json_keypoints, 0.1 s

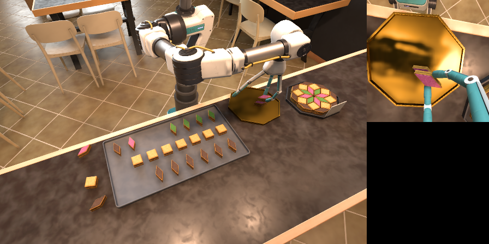R 475 159 53, 0 0 -100, 40 92 0, 102, tips 0 -138 177, 15 8 202, -16 9 202. Base. Camera 950 -452 721, -59 26 -77, 44 90 -4
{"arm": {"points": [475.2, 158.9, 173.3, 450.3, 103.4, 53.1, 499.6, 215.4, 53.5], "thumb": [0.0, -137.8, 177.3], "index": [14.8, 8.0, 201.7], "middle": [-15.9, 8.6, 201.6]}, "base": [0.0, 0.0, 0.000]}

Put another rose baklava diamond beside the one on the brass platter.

{"arm": {"points": [478.7, 150.4, 173.4, 443.7, 110.0, 53.3, 513.3, 192.2, 53.6], "thumb": [0.0, -137.0, 177.7], "index": [11.4, 7.0, 200.1], "middle": [-12.3, 7.8, 200.8]}, "base": [-0.2, 0.1, 0.000]}
